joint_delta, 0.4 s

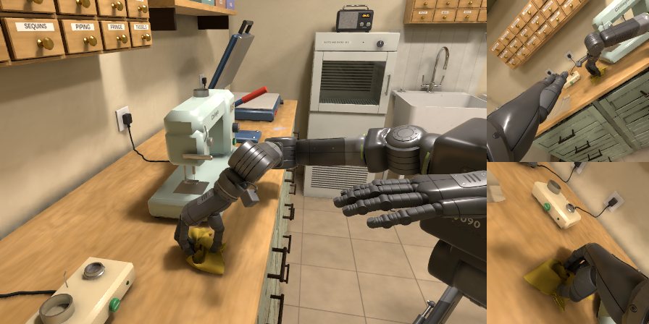R joints 72 62 -53 108 47 -88 60, 547 -364 917, 5 -2 -100, 91 -41 5, 34, tips 15 17 124, 21 66 126, 4 67 125, -12 65 122, -28 90 109. L joints 109 35 -70 131 67 -69 60, 390 -28 1084, 26 -27 -93, -66 65 -38, 29, tips 55 -104 74, 27 -143 97, 4 -153 102, -18 -145 97, -39 -121 88. Torso joints 209. Camera 773 150 1358, -51 -77 -39, -83 55 -1

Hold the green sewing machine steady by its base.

R498500499500498502501486t500506500i500490500m500492500r500491500l500500500 L500500500500500500500501i500500500m500499500r500500500l499498497
